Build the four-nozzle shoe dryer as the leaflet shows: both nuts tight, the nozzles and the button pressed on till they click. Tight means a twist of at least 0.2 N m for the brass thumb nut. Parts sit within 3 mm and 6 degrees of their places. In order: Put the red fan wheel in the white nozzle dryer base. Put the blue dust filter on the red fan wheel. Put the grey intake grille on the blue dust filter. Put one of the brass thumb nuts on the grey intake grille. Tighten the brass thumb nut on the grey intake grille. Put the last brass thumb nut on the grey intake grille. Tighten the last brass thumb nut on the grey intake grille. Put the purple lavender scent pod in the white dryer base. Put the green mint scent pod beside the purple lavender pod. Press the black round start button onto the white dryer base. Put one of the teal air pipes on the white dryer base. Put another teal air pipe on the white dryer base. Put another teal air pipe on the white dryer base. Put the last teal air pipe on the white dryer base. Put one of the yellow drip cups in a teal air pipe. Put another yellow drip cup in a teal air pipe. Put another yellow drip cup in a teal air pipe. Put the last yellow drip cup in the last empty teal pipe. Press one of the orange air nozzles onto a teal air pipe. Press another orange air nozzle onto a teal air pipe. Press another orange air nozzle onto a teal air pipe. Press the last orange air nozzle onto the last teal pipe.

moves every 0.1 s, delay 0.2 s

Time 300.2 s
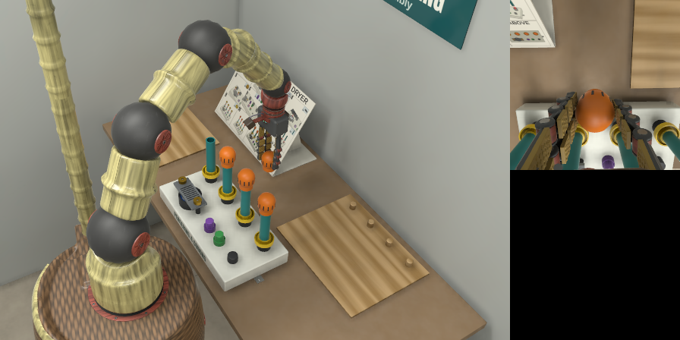C543 R523793578501600500554500416048e481658508

R452470520
R451472520
R450474520
R449479520500500500500
R453490518
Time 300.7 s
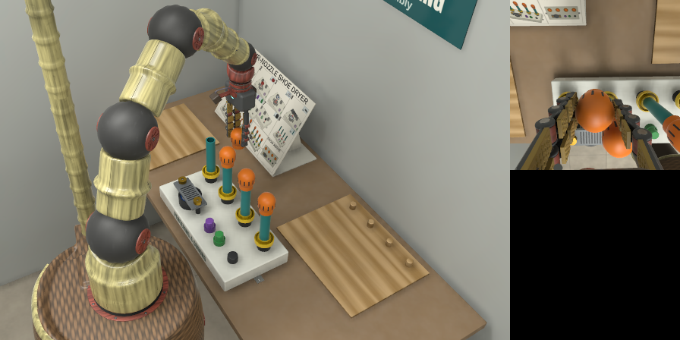C543 R496778588500600500554500416048e464649507

R460501515
R475510509
R488512504
R497508500
hold
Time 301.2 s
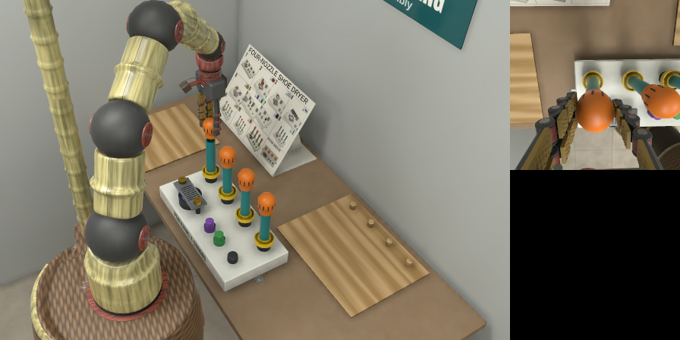C543 R479779595500600499554499416048e457650510

R499498498
hold
hold
R499502499
R498505499
